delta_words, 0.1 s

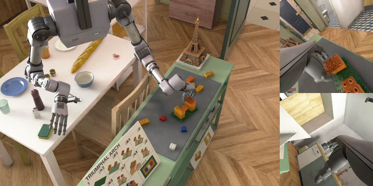R -426 1252 948, -18 71 -68, 33 -61 -72, 96, tips 15 -12 123, 26 105 124, 5 106 125, -16 106 122, -40 102 103. L 267 1465 1347, 0 100 -1, -75 -1 -66, 53, tips 14 -12 124, 24 -80 125, 5 -80 125, -12 -42 57, -28 -39 52. Base. Camera 2356, -2 72 69, 100 3 0

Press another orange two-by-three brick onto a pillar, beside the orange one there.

R right 0 L right 2 up 21 away 15 ccw 1 open 14t501506500i501493500m500492500r500502508l500501505 B500500500
